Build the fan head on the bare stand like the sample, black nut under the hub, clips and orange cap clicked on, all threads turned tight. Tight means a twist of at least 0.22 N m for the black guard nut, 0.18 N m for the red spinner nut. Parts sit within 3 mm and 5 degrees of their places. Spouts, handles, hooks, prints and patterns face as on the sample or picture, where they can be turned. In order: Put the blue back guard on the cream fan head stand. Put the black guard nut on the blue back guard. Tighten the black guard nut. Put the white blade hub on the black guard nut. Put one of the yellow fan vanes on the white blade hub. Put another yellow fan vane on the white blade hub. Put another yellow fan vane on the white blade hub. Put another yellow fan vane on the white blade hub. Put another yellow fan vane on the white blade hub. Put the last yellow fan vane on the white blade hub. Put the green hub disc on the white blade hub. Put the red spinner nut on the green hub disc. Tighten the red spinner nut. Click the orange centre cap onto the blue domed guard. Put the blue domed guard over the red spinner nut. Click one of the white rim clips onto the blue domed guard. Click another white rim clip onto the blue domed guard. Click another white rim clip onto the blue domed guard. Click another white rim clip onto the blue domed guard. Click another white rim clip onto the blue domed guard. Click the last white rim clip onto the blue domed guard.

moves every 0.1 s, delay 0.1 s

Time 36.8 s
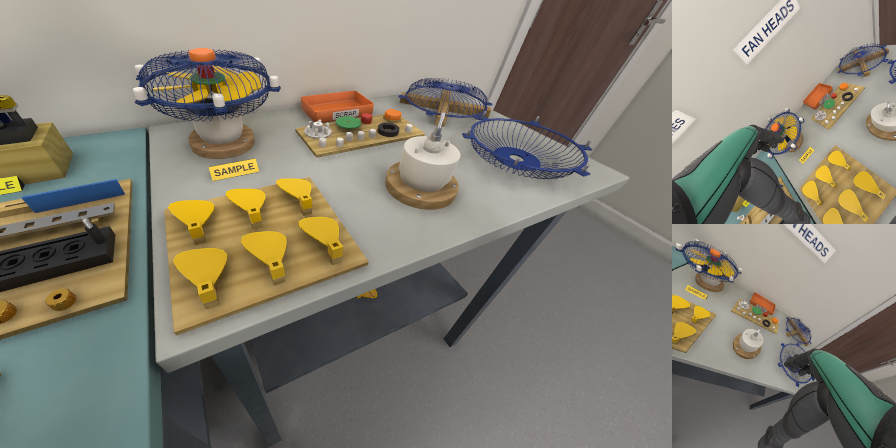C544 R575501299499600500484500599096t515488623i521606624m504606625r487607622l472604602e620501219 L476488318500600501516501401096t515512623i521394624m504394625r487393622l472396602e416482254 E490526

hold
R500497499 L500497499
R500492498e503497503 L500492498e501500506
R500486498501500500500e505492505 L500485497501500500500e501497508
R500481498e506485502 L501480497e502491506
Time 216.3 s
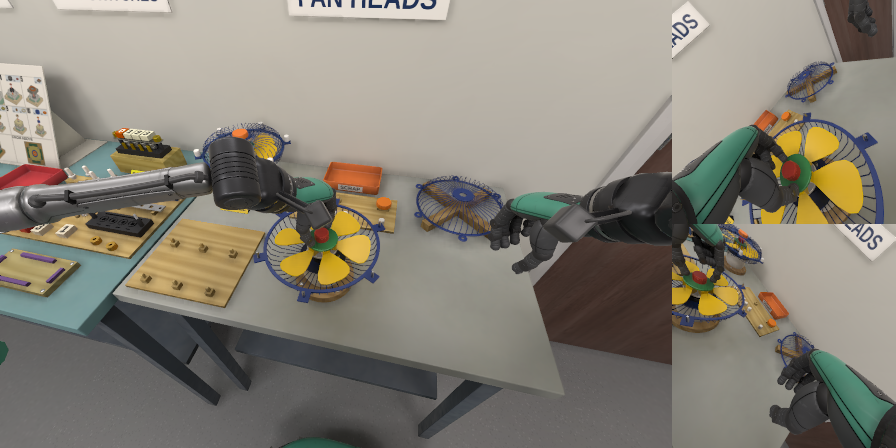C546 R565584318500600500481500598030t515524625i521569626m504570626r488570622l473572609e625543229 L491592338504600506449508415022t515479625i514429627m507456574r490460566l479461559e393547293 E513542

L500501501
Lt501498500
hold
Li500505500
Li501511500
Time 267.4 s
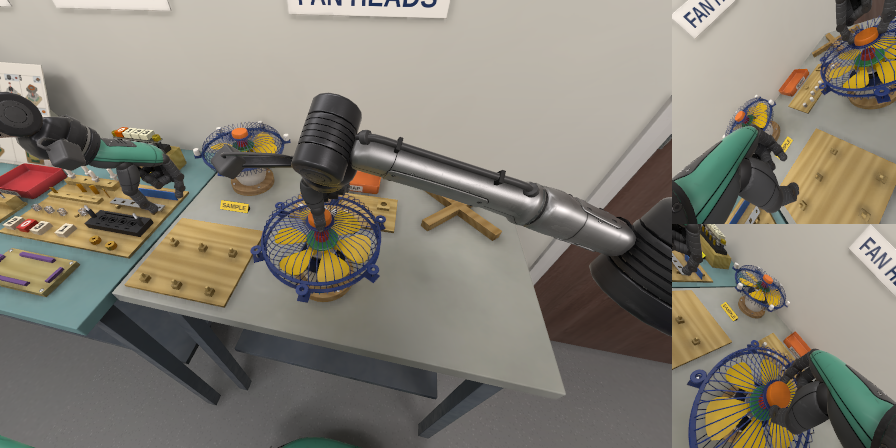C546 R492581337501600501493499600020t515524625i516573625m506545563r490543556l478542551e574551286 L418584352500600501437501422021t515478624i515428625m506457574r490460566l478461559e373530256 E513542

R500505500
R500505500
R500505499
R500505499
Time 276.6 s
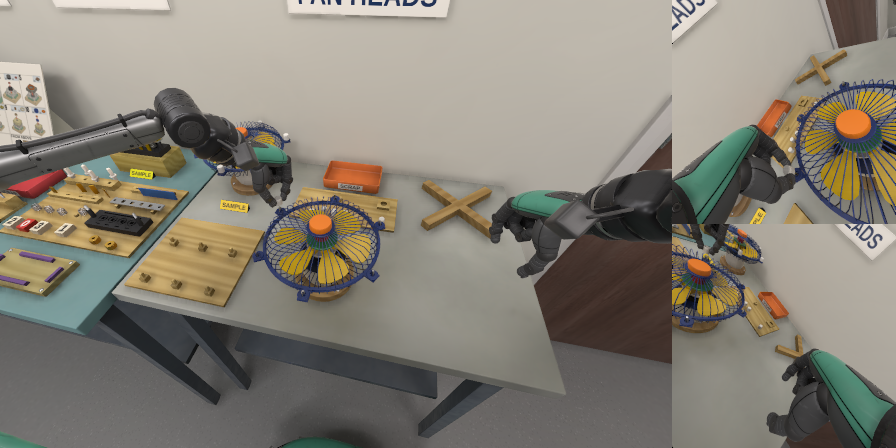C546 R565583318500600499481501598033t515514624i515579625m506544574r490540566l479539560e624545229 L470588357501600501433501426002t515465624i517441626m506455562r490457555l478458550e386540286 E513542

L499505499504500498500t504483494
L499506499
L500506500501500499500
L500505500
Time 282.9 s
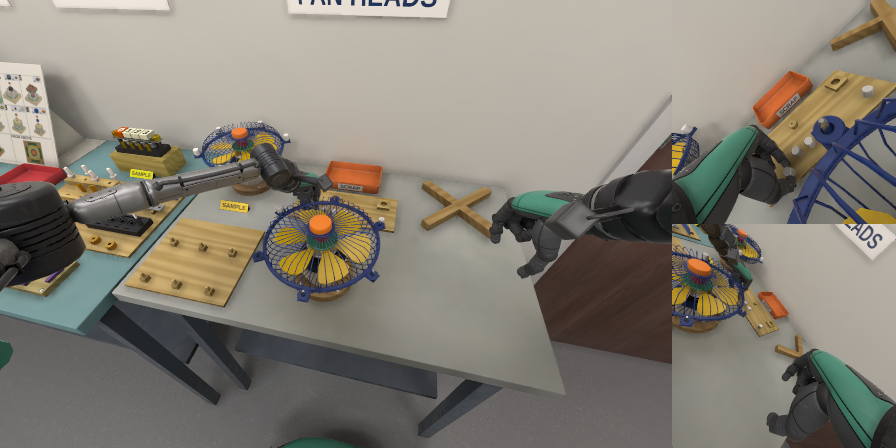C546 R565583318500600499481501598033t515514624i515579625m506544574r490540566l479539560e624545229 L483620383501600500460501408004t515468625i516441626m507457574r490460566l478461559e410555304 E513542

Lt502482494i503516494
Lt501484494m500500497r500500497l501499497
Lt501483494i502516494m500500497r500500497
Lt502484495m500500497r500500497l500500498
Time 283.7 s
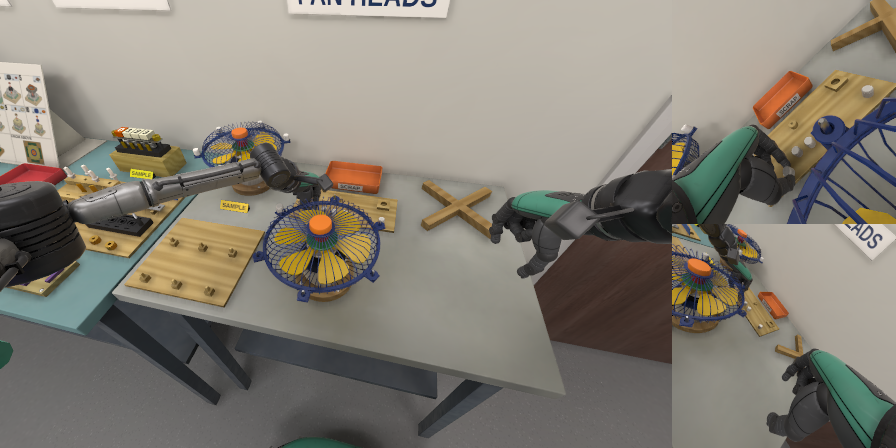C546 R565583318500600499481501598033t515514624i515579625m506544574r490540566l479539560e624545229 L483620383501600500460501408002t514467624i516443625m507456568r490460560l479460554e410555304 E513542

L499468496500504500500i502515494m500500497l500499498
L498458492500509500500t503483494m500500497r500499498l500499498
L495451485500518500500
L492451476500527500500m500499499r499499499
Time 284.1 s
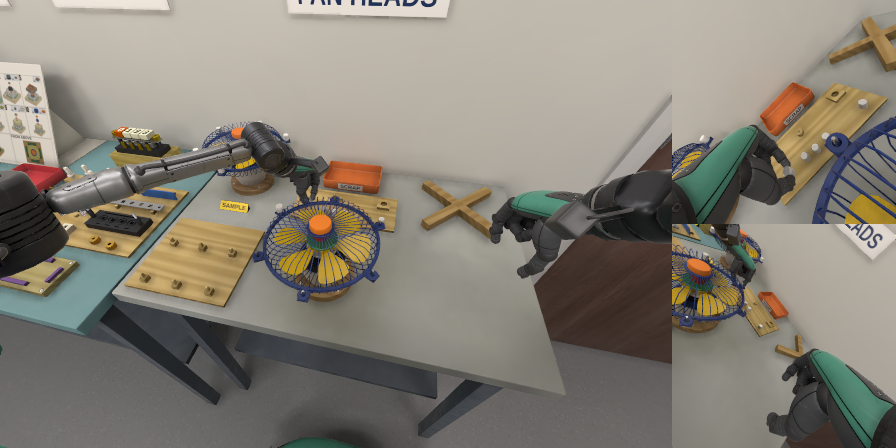C546 R565583318500600499481501598033t515514624i515579625m506544574r490540566l479539560e624545229 L482607381501600501454501411002t514467624i516443625m507456564r490459557l478459552e407550303 E513542

L489457469500535500500e476482485
L488465465499541500500e480485486
L488473464499543500500
L488481464499543500500
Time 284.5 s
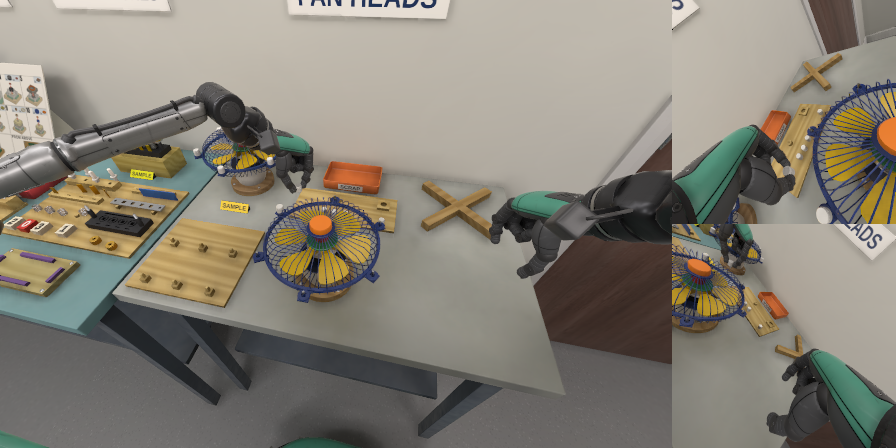C546 R565584318500600499481501598033t515514624i515579625m506544574r490540566l479539560e624545229 L478589369500600501418501443002t515466624i516442625m507455563r490458556l478458551e397543297 E513542

L488487464499543500500
L488491464499543500500
L488494464499543500500
L488497464499543500500
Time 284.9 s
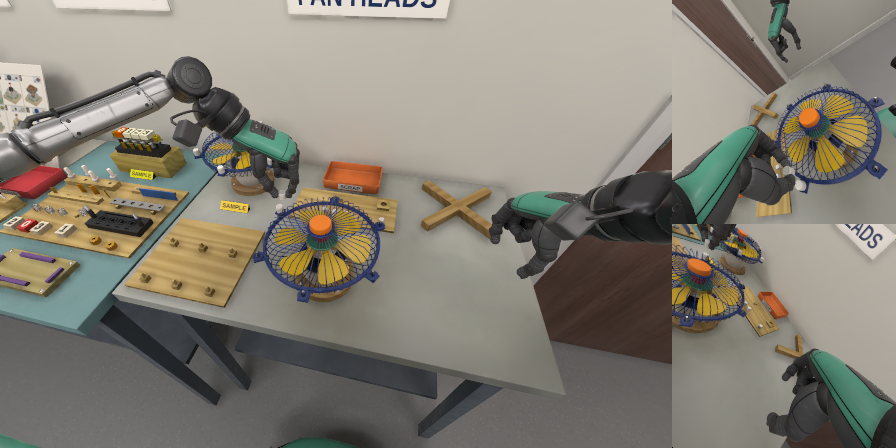C546 R565584318500600499481501598033t515514624i515579625m506544574r490540566l479539560e624545229 L472582353500600502400500503002t515466624i516442625m507455563r490458556l478458551e393543294 E513542

L488501464499543500500e503500503
L489504464498542501500t504484495i503516494r500499500e504499504
L489508467499539501500
L490512471499534501500
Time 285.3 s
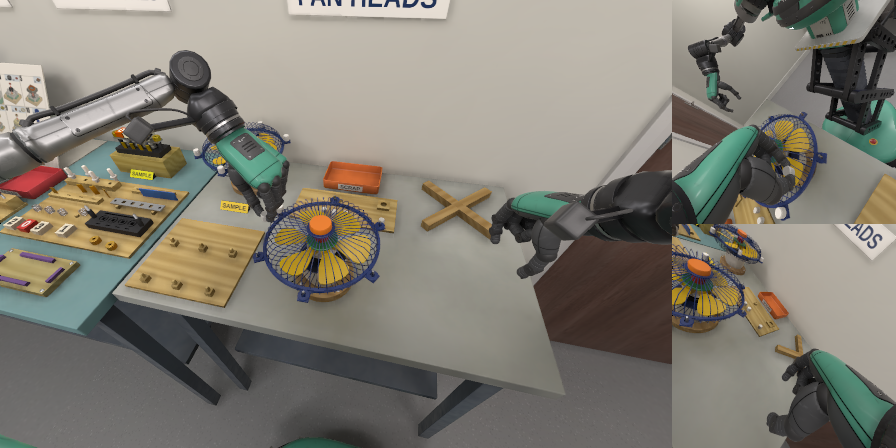C546 R565584318500600499481501598033t515514624i515579625m506544574r490540566l479539560e624545229 L467582338501600502421499562002t515466624i516442625m507455563r490458556l478458551e394543295 E513542

L493514479499525501500
L496514487499515501500
L498509494499507500500
L500503498499502500500
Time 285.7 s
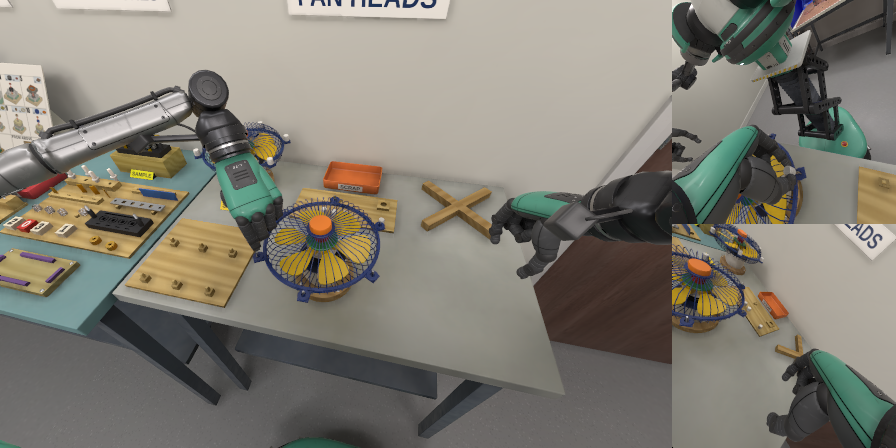C546 R565584318500600499481501598033t515514624i515579625m506544574r490540566l479539560e624545229 L464588328500600501451499587002t516466624i518442625m507455563r490457556l478458551e395545295 E513542

hold
hold
L500500500
L499502500498500497500
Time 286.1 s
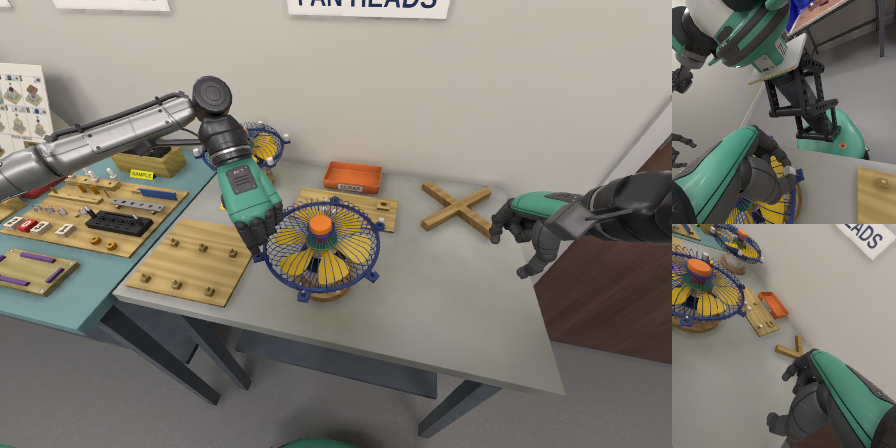C546 R565584318500600499481501598033t515514624i515579625m506544574r490540566l479539560e624545229 L464589328500600501452499588002t516466624i518442625m507455563r490457556l478458551e395545295 E513542

L499504501497500495500
L499505501498500496500
L500506501499500498500
L500506500
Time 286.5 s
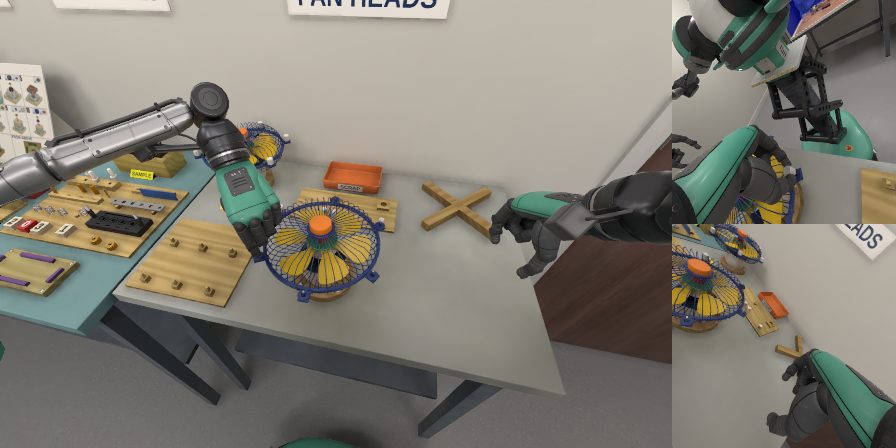C546 R565584318500600499481501598033t515514624i515579625m506544574r490540566l479539560e624545229 L464591328505600498452505588002t516466624i518442625m507455563r490457556l478458551e395546295 E513542

L500506499
L500505499
L500503500
hold
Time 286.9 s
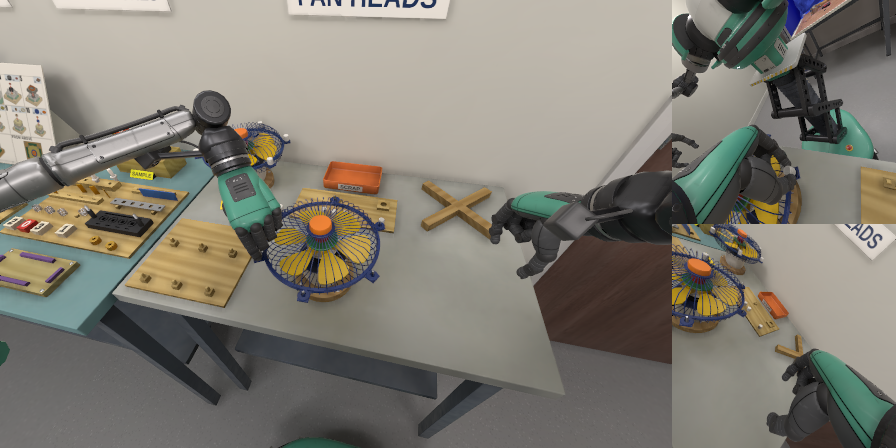C546 R565584318500600499481501598033t515514624i515579625m506544574r490540566l479539560e624545229 L464593328506600498452505588002t516466624i518442625m507455563r490457556l478458551e395547295 E513542

hold
Lt503486496i501514495
Lt501494498i500506498
Lt500501500i500499500
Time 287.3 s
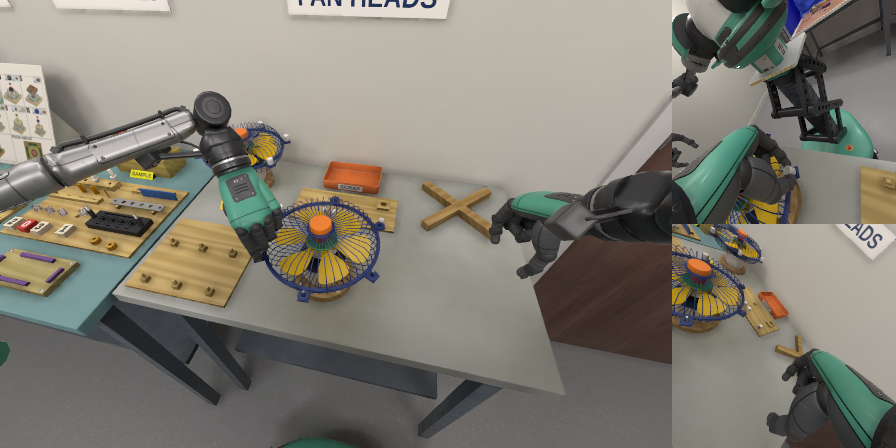C546 R565584318500600499481501598033t515514624i515579625m506544574r490540566l479539560e624545229 L464593328506600498452505588003t516466624i517442625m507455563r490457556l478458551e395547295 E513542

hold
Lt500501500i501499500
Lt500502500i500498500
Lt500504500i500495500m500500501
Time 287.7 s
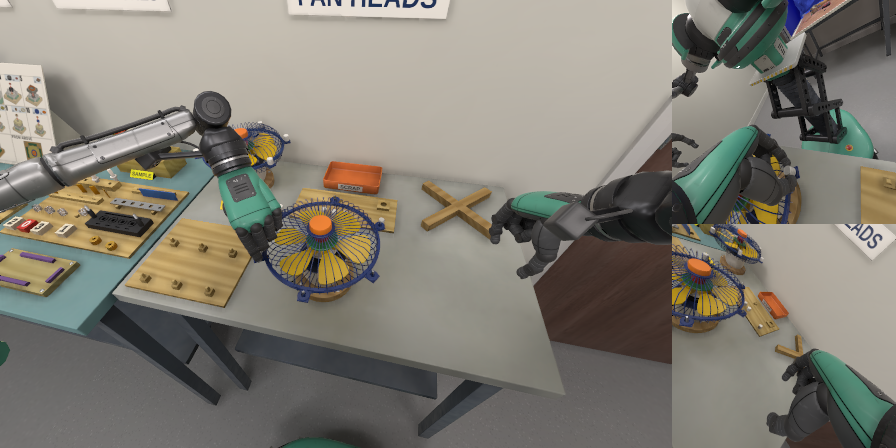C546 R565584318500600499481501598033t515514624i515579625m506544574r490540566l479539560e624545229 L464593328506600498452505588006t516468624i518440626m507455563r490457556l478458551e395547295 E513542

Lt500506500i499493500m500501505r500501504l500500503
Lt499504500i498495500m500502507l501502505
Lm500501507r500502507l501503504
L500494500m499500506l500502504
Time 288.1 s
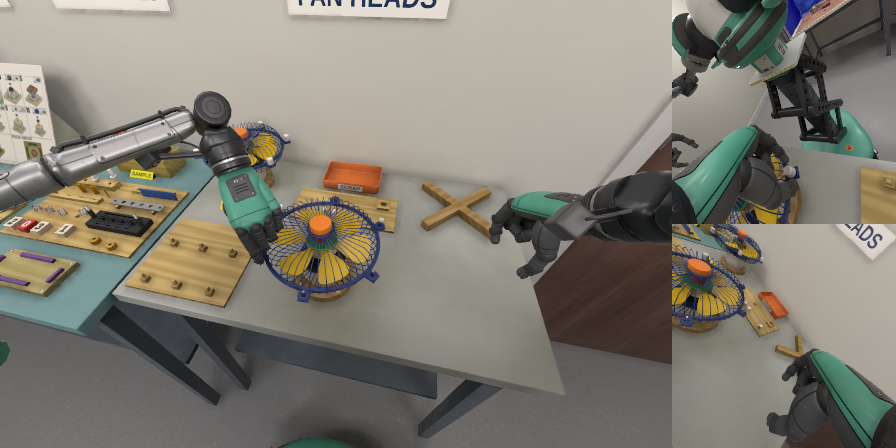C546 R565584318500600499481501598033t515514624i515579625m506544574r490540566l479539560e624545229 L464593328506600498452505588013t515474624i516433626m507457569r490459560l478460555e395547295 E513542

L500486500m500500502r500501505l500501504
L497486506501500502500m500500502r500500502l500500503
L494493515503500505500m500499501r500500502
L494500515503500505500
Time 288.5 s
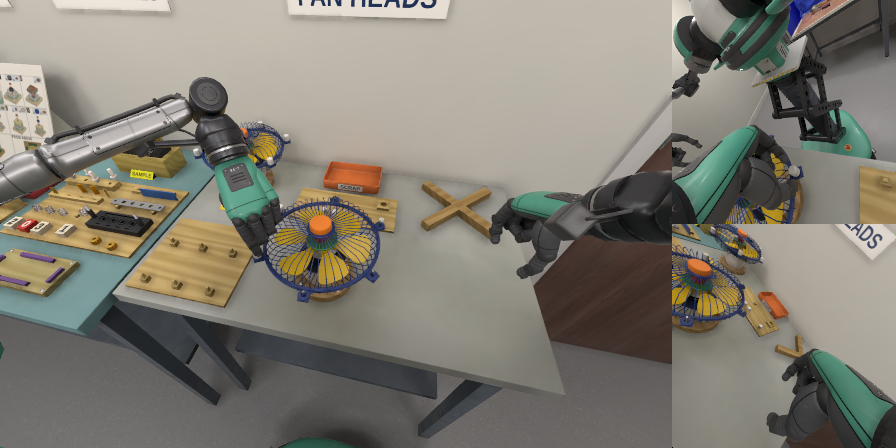C546 R565584318500600499481501598033t515514624i515579625m506544574r490540566l479539560e624545229 L463589330504600499452503588014t515474624i516433626m507457573r490460565l478461559e395546295 E513542

L497504508
L499507502m500500501
L500509501
L499513501i499499500
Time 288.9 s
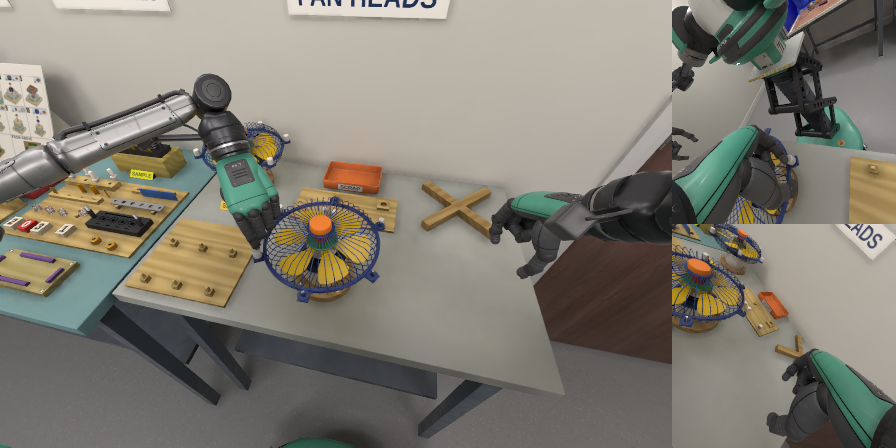C546 R565584318500600499481501598033t515514624i515579625m506544574r490540566l479539560e624545229 L462590333501600501452500588014t515474624i516434625m506456574r490460566l478461559e397546297 E513542

L498517502
L497517503i499497501
L497517504
Li499496502
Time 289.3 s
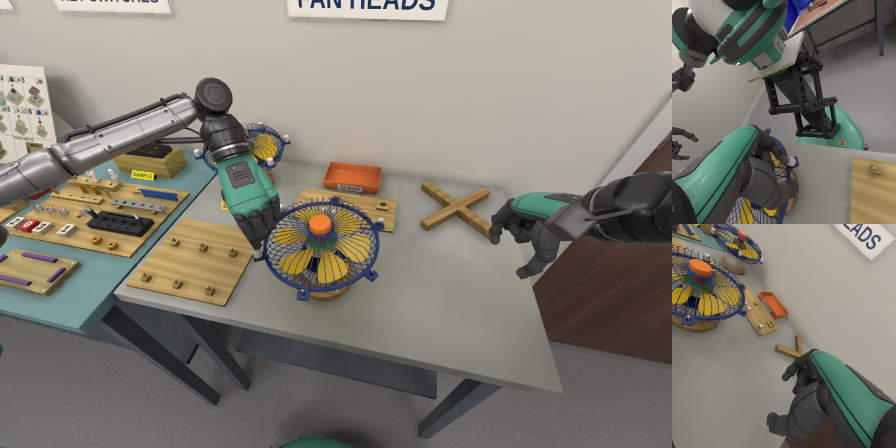C545 R565584318500600500481500598033t515514624i515579625m506544574r490540566l479539560e624545230 L462591334502600500452501588013t515474624i515435624m506456574r490460566l478461559e397547298 E513542

Li499495502
hold
L499506502e498497499
L500489501501499501500i499495503e497493499
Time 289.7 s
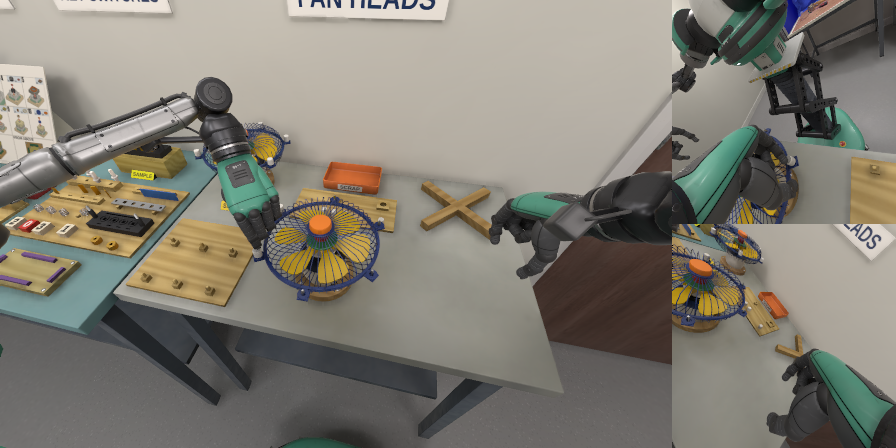C545 R565584318500600500481500598033t515514624i515579625m506544574r490540566l479539560e624545230 L462590334502600499452501588014t515474624i515434624m506456574r490460566l478461559e397547298 E513542

L505477508500492500500i499495502e500491502
L512472519501481500500i500501500
L518479529501471500500i501503499
L521489536501464500500
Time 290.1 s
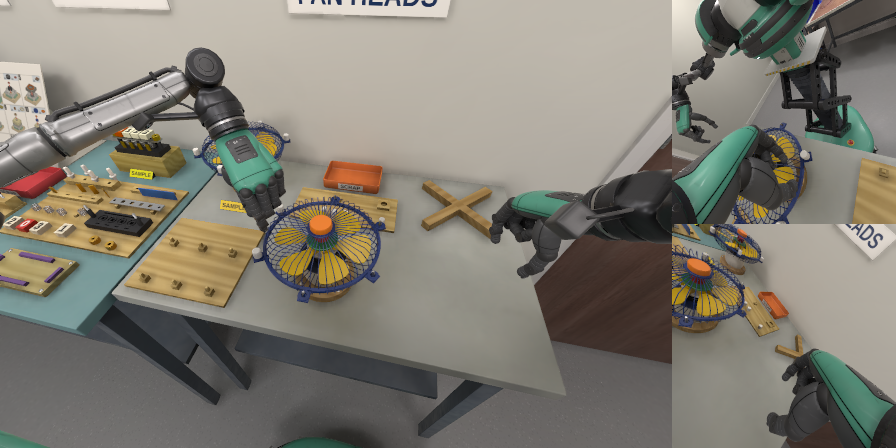C546 R565583318500600499481501598033t515514624i515579625m506544574r490540566l479539560e624545229 L465581339501600500436501577016t515474624i514430626m506456574r490460566l478461559e398543298 E513542

L522499540501461500500
L522506542501460500500
L522512542501460500500e507501505
L523516541501460500500e508501506
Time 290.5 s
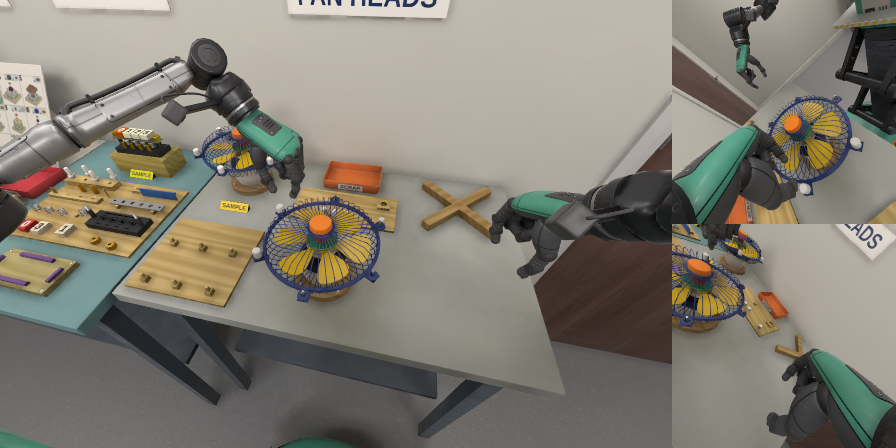C546 R565583318500600499481501598033t515514624i515579625m506544574r490540566l479539560e624545229 L475582356501600500404501529015t515474624i515432626m506456574r490460566l478461559e402544301 E513542

L523520541501461500500e510504506
L522527541501461500500e513506508
L521533538501463500500e515507508
L519540534501467500500e518510508
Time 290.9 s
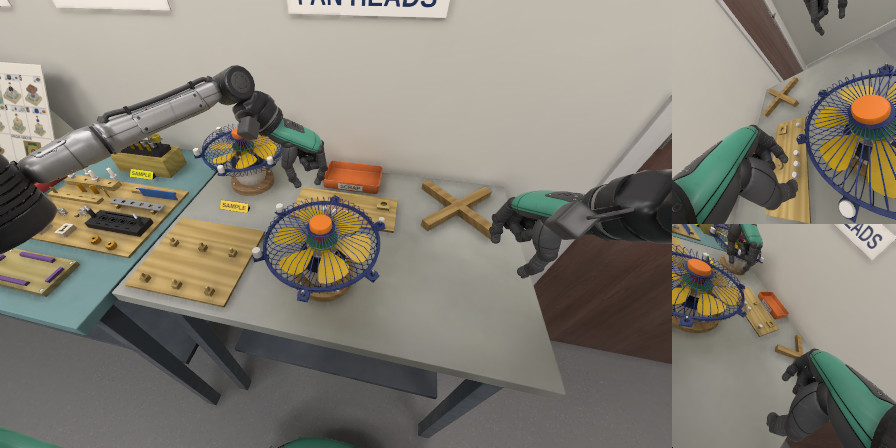C546 R565583318500600499481501598033t515514624i515579625m506544574r490540566l479539560e624545229 L485591374500600500404500471015t515474624i515432626m506456574r490460566l478461559e407545305 E513542

L514542526501475500500e517512506
L510542517502483500500e514513504
L505535509502490500500
L502526503
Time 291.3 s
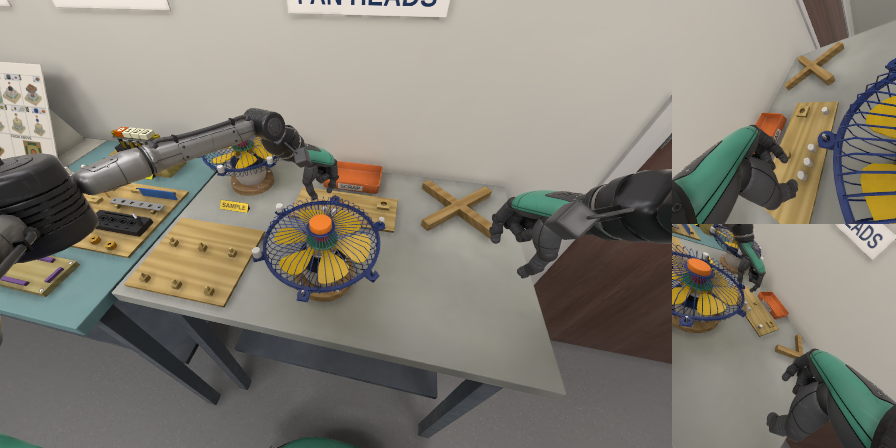C546 R565583318500600499481501598033t515514624i515579625m506544574r490540566l479539560e624545229 L490610384501600500419501441015t515474624i515432626m506456574r490460566l478461559e416551308 E513542

L500516501
hold
hold
L500501499
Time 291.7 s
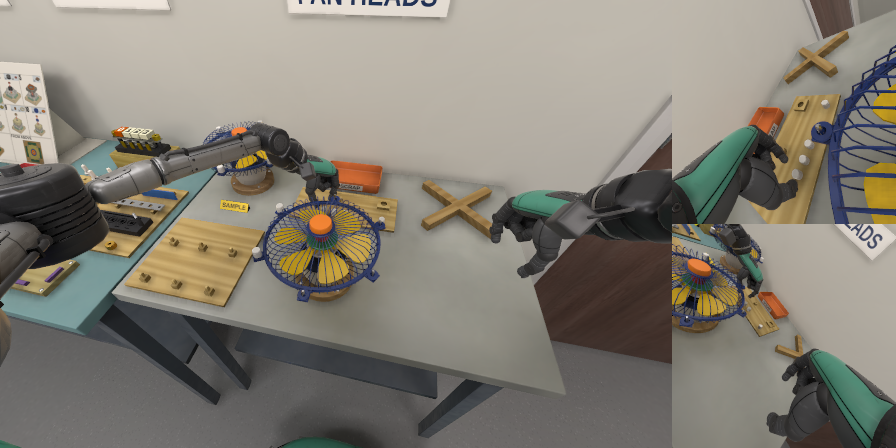C546 R565583318500600499481501598033t515514624i515579625m506544574r490540566l479539560e624545229 L491614385501600501420501440015t515474624i515432626m506456574r490460566l478461559e417552308 E513542

L500508499500499500500
L500514499
L500515499
L500511500
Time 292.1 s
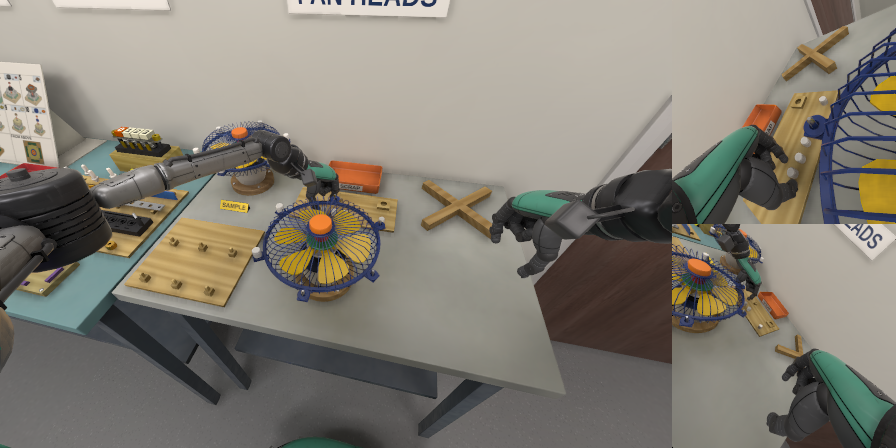C546 R565583318500600499481501598033t515514624i515579625m506544574r490540566l479539560e624545229 L491618385500600501420501439015t515474624i515432626m506456574r490460566l478461559e417554308 E513542

L500506500
hold
hold
Lt500498500i500504500
L500500500t500496500i500506500
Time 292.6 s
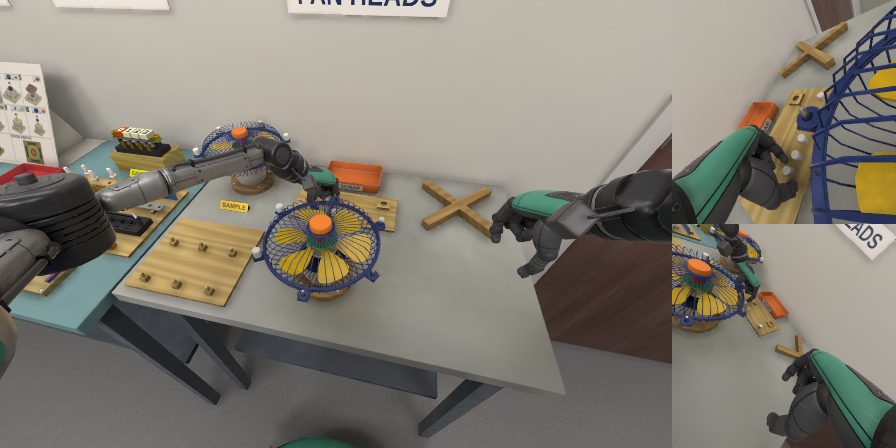C546 R565583318500600499481501598033t515514624i515579625m506544574r490540566l479539560e624545229 L491620385501600501420501439015t515474624i515432626m506456574r490460566l478461559e418555308 E513542

Lt500496500i500506500
Lt500496500i501507500
Lt500496500i501507500
Lt500496500i501507500
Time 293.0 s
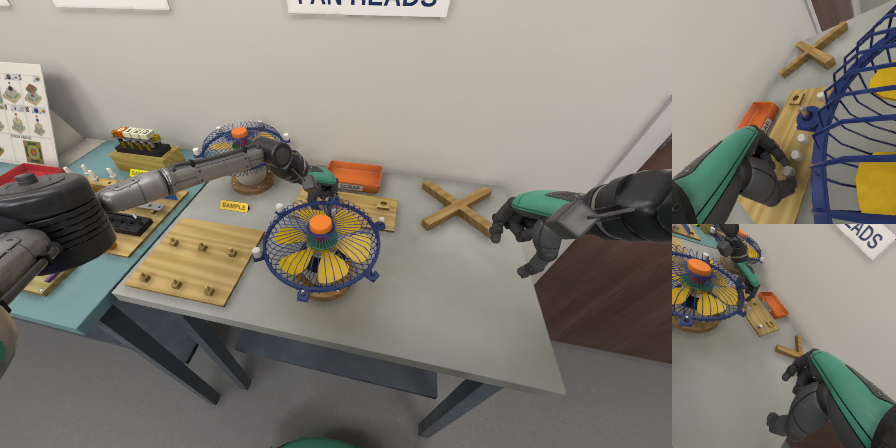C546 R565583318500600499481501598033t515514624i515579625m506544574r490540566l479539560e624545229 L491620385500600501420501439006t515469624i516440626m506456574r490460566l478461559e418555308 E513542

Lt500499500i500503499
Lt501493498i501508497m500500499r500500499l501500499
Lt501486495i502514494m500500497r500500497l501500497
Lt502482494i503517493
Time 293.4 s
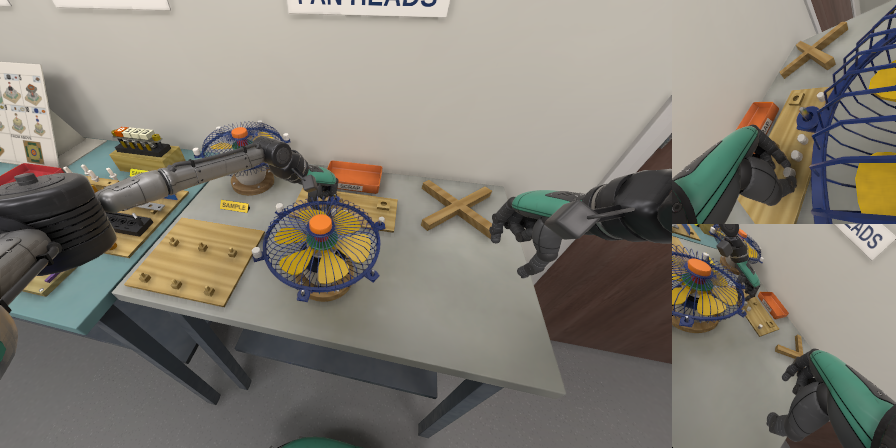C546 R565583318500600499481501598033t515514624i515579625m506544574r490540566l479539560e624545229 L491620385500600501420501439004t515469624i516443626m506456574r490460566l479461559e418555308 E513542

Lm500500497r500500497l501500497
Lt502482494i503517493m500500497r500500497
Lm500500497r500500497l501499498
Lm500500497r500500497l500500498
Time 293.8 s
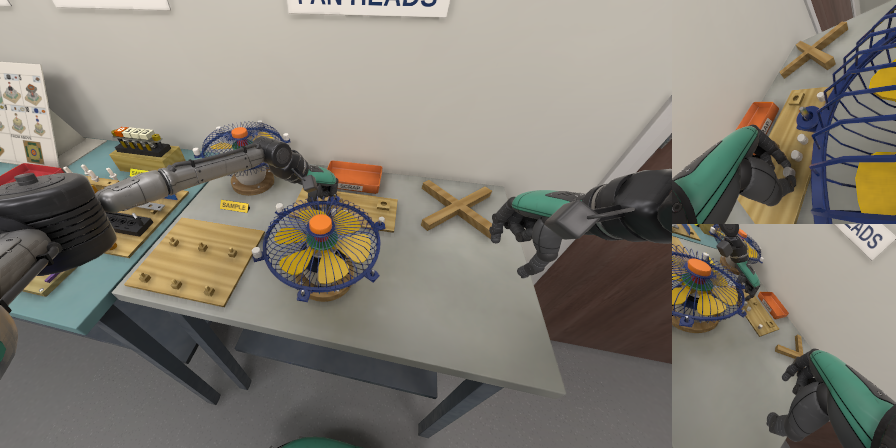C546 R565583318500600499481501598033t515514624i515579625m506544574r490540566l479539560e624545229 L491620385500600501420501439003t515468624i516444625m507456570r490460562l479461555e418555308 E513542

hold
L500498500m500500497r500499497l500500498
L500491500
L500482499m500500497
L499469497500501500500m500500497r500499498l500499499
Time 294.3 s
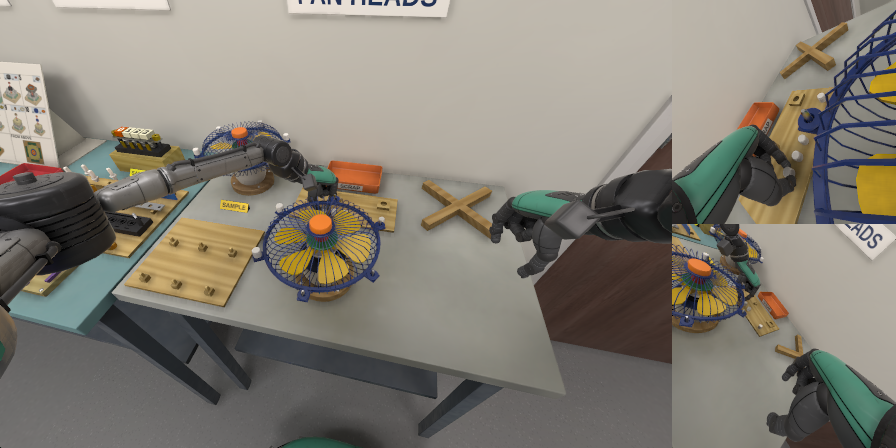C546 R565583318500600499481501598033t515514624i515579625m506544574r490540566l479539560e624545229 L491619385500600501420501439003t515468624i516444625m507456566r490460558l479460553e418555308 E513542

L499457494500502500500
L500449487500505500500e486478498
L499447479500508500500m500499499r499498499l500499499e483478496
L498450470499512500500e480482492
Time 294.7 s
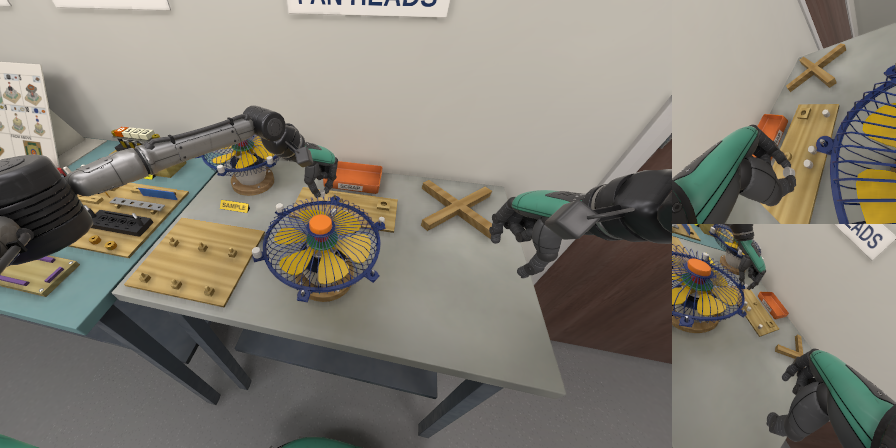C546 R565583318500600499481501598033t515514624i515579625m506544574r490540566l479539560e624545229 L490602382501600502418501443003t515468624i516444625m507456563r490459556l478459551e413548307 E513542

L497457462499515500500e479486490
L497464455499519500500
L496473448499521500500
L496481444499522500500
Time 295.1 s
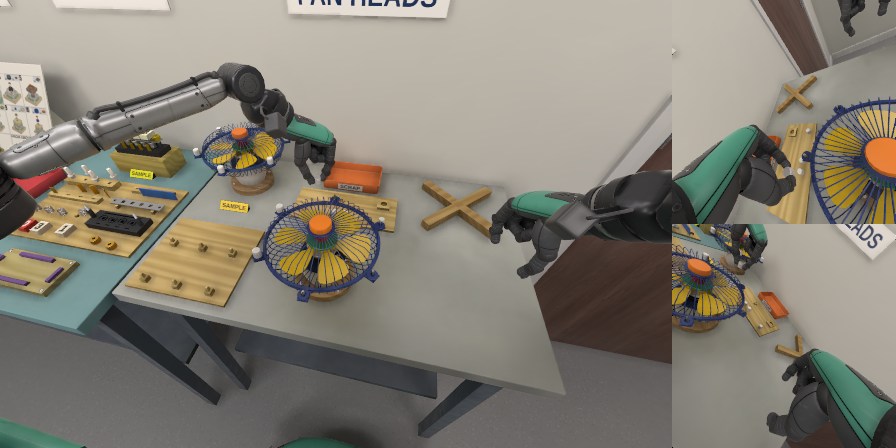C546 R565583318500600499481501598033t515514624i515579625m506544574r490540566l479539560e624545229 L489583366501600502408501462003t515468624i516444625m507455563r490457556l478459551e403541303 E513542

L496488442499523500500
L497495441499524500500e482497484
L497502440499524500500e485497485
L496508441499524500500
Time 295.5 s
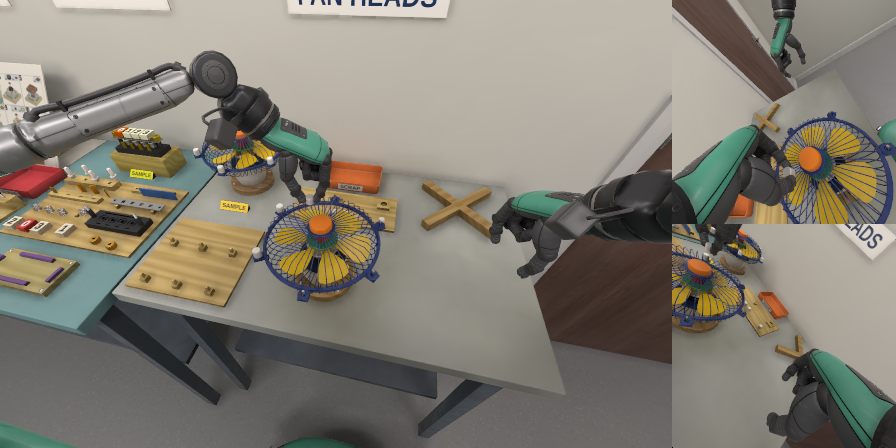C546 R565583318500600499481501598033t515514624i515579625m506544574r490540566l479539560e624545229 L487577338501600502400501499003t515468624i516444625m507455563r490457556l478459551e392540294 E513542

L496512443499524500500
L497516448499521500500
L498519456499518500500
L499519470498512500500
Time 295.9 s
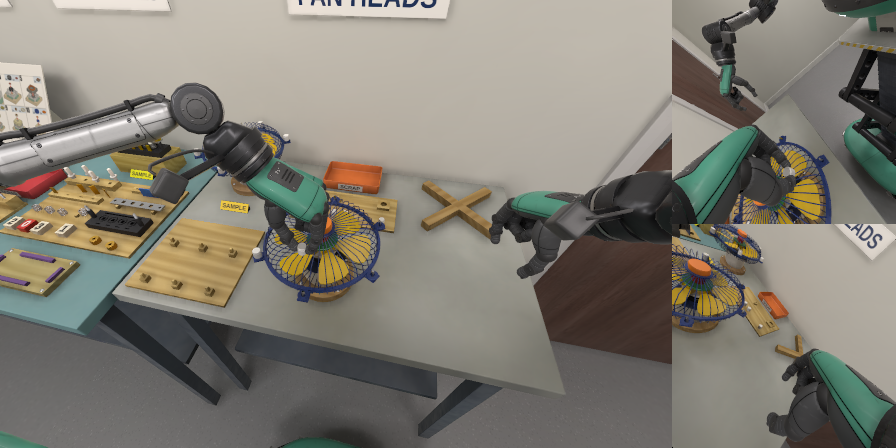C546 R565584318500600499481501598033t515514624i515579625m506544574r490540566l479539560e624545229 L486582317501600502404500528003t515468624i516444625m507455563r490457556l478459551e388541289 E513542

L499516483499507500500
L499509493
L500503498
hold
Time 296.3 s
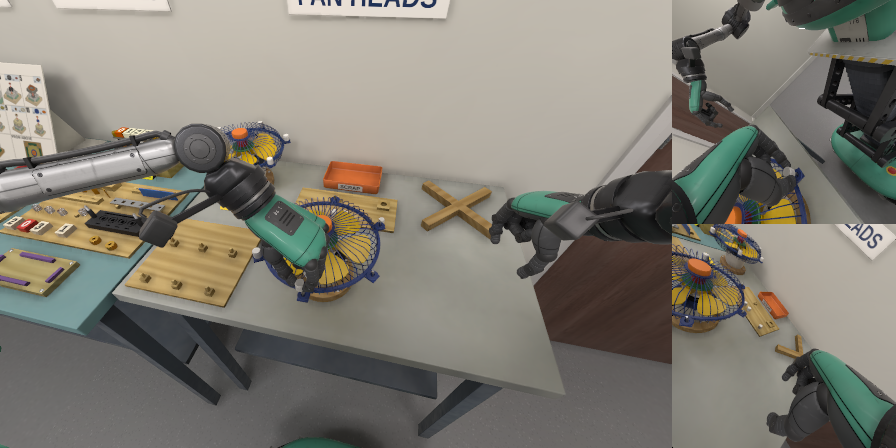C546 R565584318500600499481501598033t515514624i515579625m506544574r490540566l479539560e624545229 L485588308501600502408500539003t515468624i516444625m507455563r490457556l478459551e387542287 E513542

hold
hold
L500502500499500499500
L501504500499500497500
L501505500
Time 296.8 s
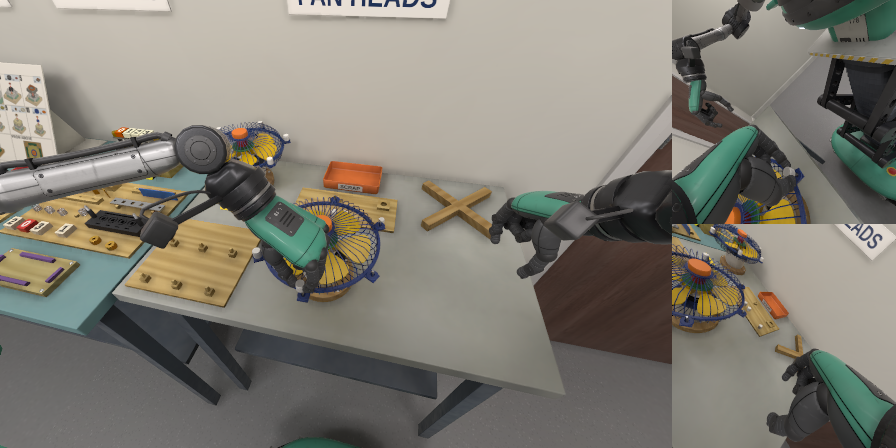C546 R565584318500600499481501598033t515514624i515579625m506544574r490540566l479539560e624545229 L485589308502600501408502539003t515468624i516444625m507455563r490457556l478459551e387543287 E513542

L500505499
L500505500
L500506500
L500506500
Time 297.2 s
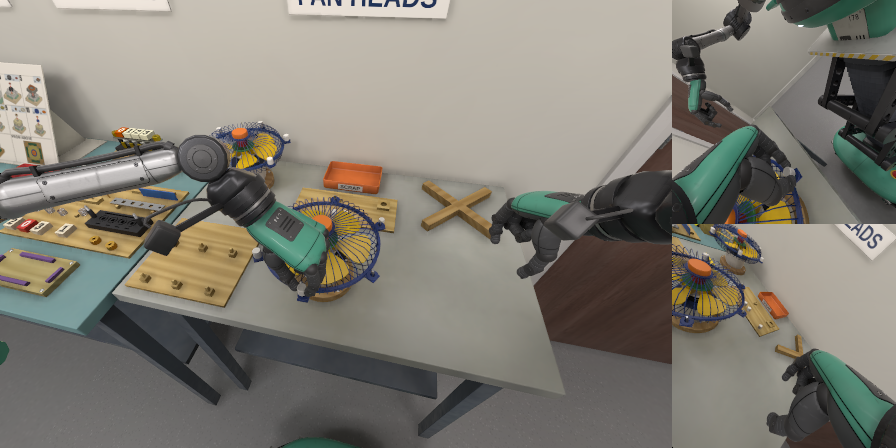C546 R565584318500600499481501598033t515514624i515579625m506544574r490540566l479539560e624545229 L486591308504600500408503539003t515468624i516444625m507455563r490457556l478459551e387543287 E513542

hold
hold
hold
Lt502489497i502510497
Lt500498500i500502500
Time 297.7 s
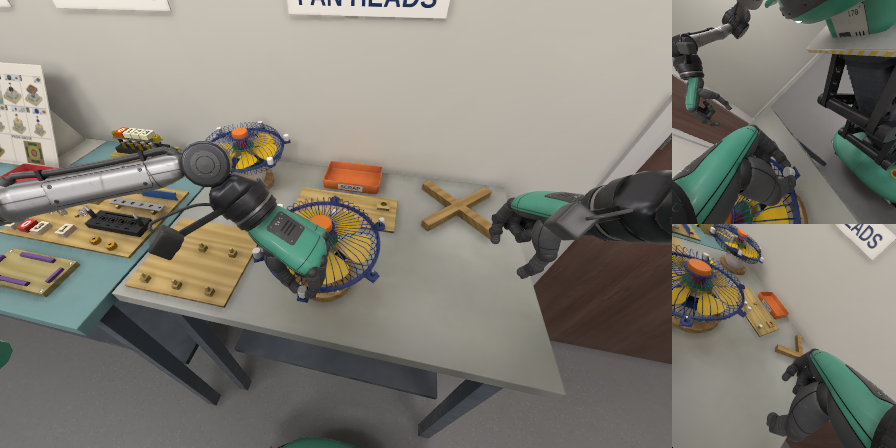C546 R565584318500600499481501598033t515514624i515579625m506544574r490540566l479539560e624545229 L486593308504600501408503539003t515468624i516444625m507455563r490457556l478459551e387544287 E513542

Lt500501500i500499500
Lt500502500i500499499
Lt500502499i500499499
Lt500502500i499498500
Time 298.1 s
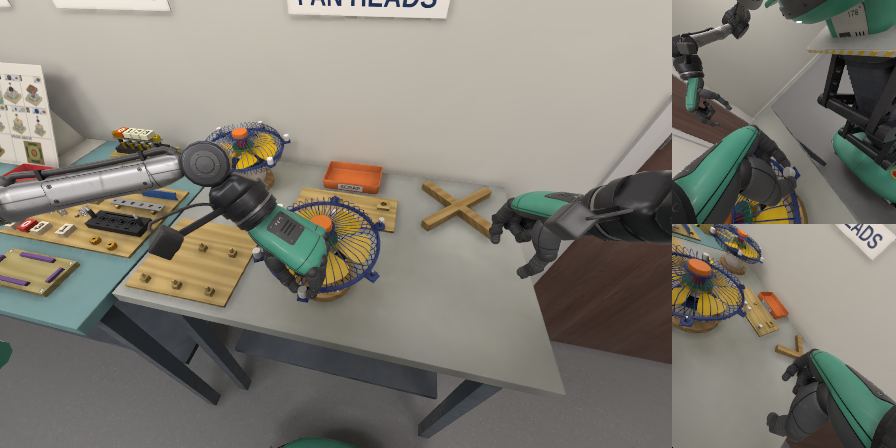C546 R565584318500600499481501598033t515514624i515579625m506544574r490540566l479539560e624545229 L486593308504600501408503539006t515470624i516442626m507455563r490457556l478459551e387544287 E513542

Lt500506500i499491500m500501503r500502502l500501502
Lt500505500m500500504r500501504l500501503
Lt500502500m500501508r501503505l501502506
Lr500501506l500500504
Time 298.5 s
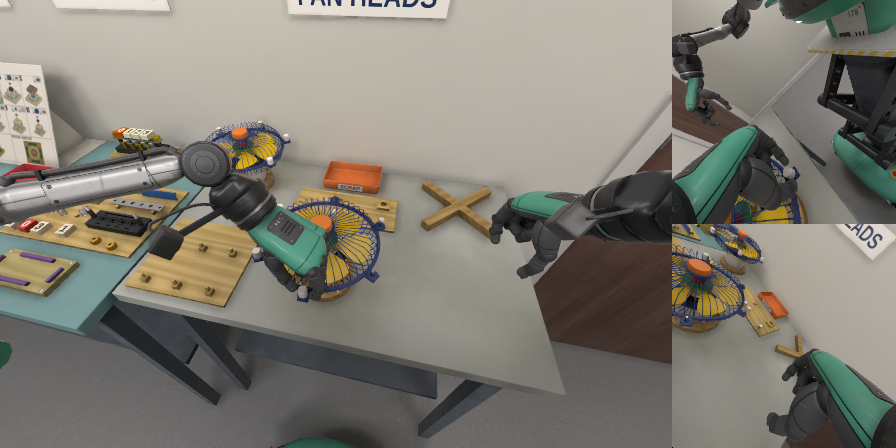C546 R565584318500600499481501598033t515514624i515579625m506544574r490540566l479539560e624545229 L486593308504600501408503539014t515475624i515435625m507456565r490459558l478459552e387544287 E513542

L500495500m499499504r500500504l500500502
L500487500t500499500m499500502r500499503l500500502
L495486503500500501500m500500502r500500502
L485492509500500503500m500501503r500500502
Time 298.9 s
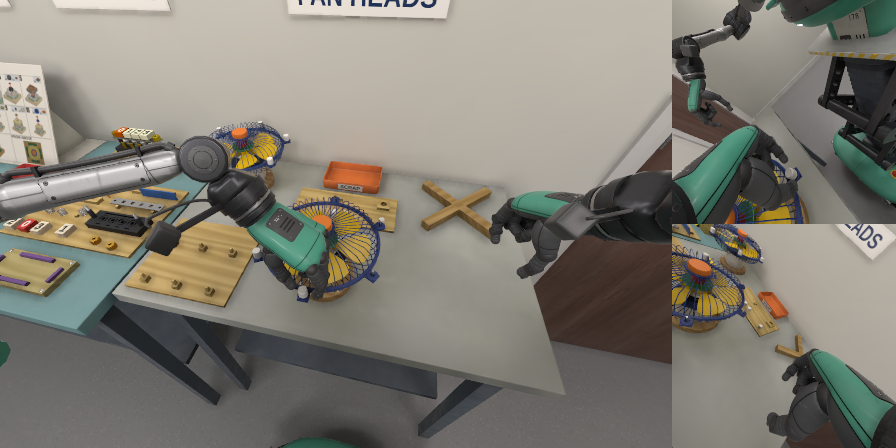C546 R565584318500600499481501598033t515514624i515579625m506544574r490540566l479539560e624545229 L486590308504600500408503539015t515474624i515432625m506456571r490459564l478460557e387543287 E513542

L484499510500500503500m500500502l501500501
L491503505r500500501l501500501
L497506502
L499509501l500501501
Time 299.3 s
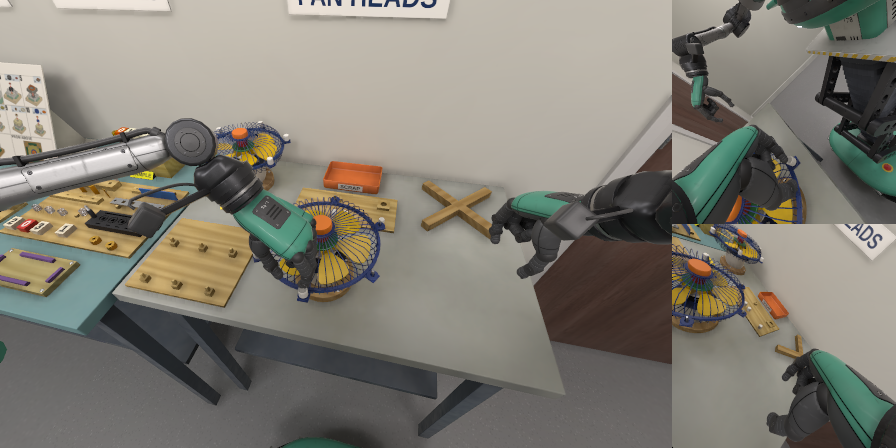C546 R565584318500600499481501598033t515514624i515579625m506544574r490540566l479539560e624545229 L481589311501600501408500539014t515474624i515432625m506457574r490459566l479460559e386542285 E513542

L499512500
L497516501
L496517502
Li499497502
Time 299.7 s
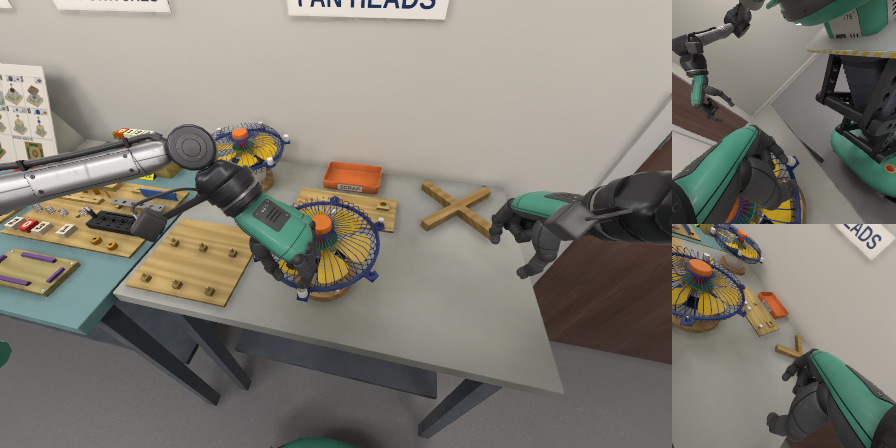C545 R565584318500600500481500598033t515514624i515579625m506544574r490540566l479539560e624545230 L481590312503600501408502539013t515474624i515435624m506456574r490460566l478461559e385543285 E513542

L496516502
hold
Li499495503
L497507502e499496501
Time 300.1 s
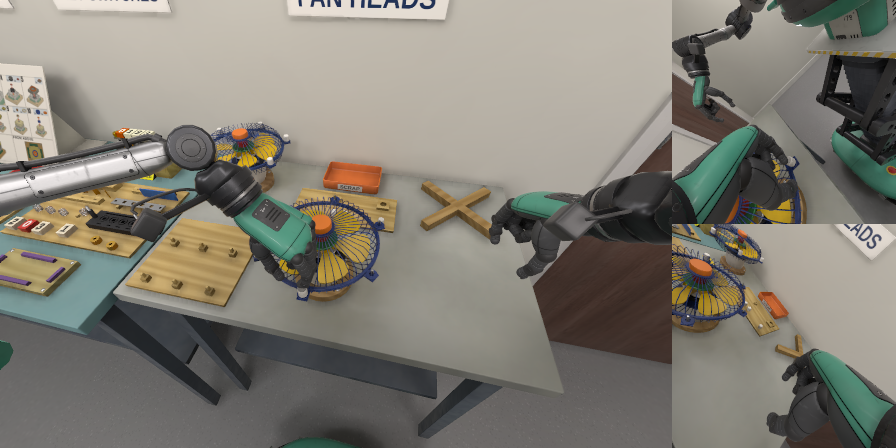C545 R565584318500600500481500598033t515514624i515579625m506544574r490540566l479539560e624545230 L481590312503600500408503539013t515474624i515435624m506456574r490460566l478461559e385543285 E513542

L499491502500499501500i499494503
L504478511500493500500
L508470525500484500500i500500499
L510473538501475501500i500502499
